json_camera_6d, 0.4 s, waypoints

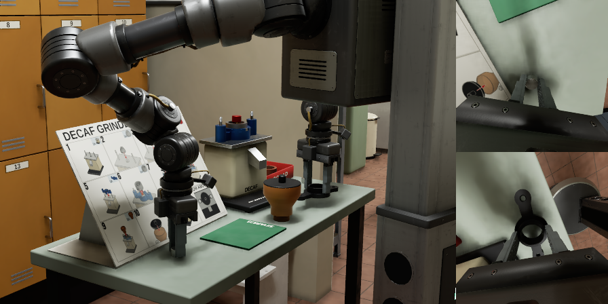R 235 90 1761, 0 98 21, 65 16 -74, 53. L -106 203 1403, -1 98 21, 44 19 -87, 24. Base. Camera 510, 0 -98 -21
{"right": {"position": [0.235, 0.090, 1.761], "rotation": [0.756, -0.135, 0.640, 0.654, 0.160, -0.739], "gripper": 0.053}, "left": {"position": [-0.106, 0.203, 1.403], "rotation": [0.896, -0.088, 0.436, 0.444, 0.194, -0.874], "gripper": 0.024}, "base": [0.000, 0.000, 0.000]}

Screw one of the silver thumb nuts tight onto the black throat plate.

{"right": {"position": [0.187, -0.058, 1.741], "rotation": [0.736, -0.143, 0.662, 0.677, 0.155, -0.719], "gripper": 0.045}, "left": {"position": [-0.106, 0.203, 1.403], "rotation": [0.896, -0.088, 0.436, 0.444, 0.195, -0.874], "gripper": 0.015}, "base": [0.000, 0.000, 0.000]}
